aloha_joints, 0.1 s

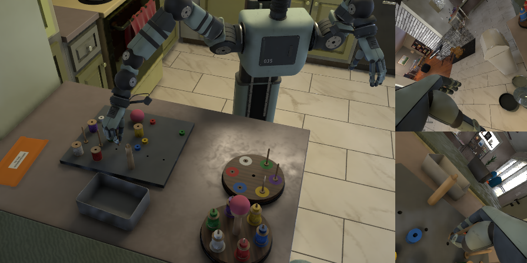R joints 148 31 -52 94 -23 -4 -9, 434 -611 62, 7 1 -100, 82 -56 5, 0, tips 12 30 104, 14 46 106, 6 37 60, -8 34 54. L joints 169 23 49 111 67 -28 2, 446 166 281, 0 0 -100, -96 -29 0, 81, tips 13 10 103, 18 -89 104, 3 -89 105, -11 -90 102. Torso joints 718. Base. Camera 1383 -436 910, -75 7 -66, 9 100 0
[2.954, 0.394, 0.850, 1.945, 1.165, -0.481, 0.029, 1.00, 0.013, 0.010, 0.103, 0.018, -0.089, 0.104, 0.003, -0.089, 0.105, -0.011, -0.090, 0.102, 2.584, 0.535, -0.902, 1.644, -0.410, -0.071, -0.160, 0.00, 0.012, 0.030, 0.104, 0.014, 0.046, 0.106, 0.006, 0.037, 0.060, -0.008, 0.034, 0.054, 0.718, 0.000, 0.000, 0.000]

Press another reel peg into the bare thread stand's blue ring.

[2.953, 0.394, 0.849, 1.943, 1.164, -0.480, 0.028, 1.00, 0.013, 0.010, 0.103, 0.018, -0.089, 0.104, 0.003, -0.089, 0.105, -0.011, -0.090, 0.102, 2.601, 0.440, -0.855, 1.703, -0.396, -0.081, -0.135, 0.00, 0.013, 0.032, 0.104, 0.014, 0.044, 0.105, 0.006, 0.037, 0.060, -0.008, 0.034, 0.054, 0.718, 0.000, 0.000, 0.000]
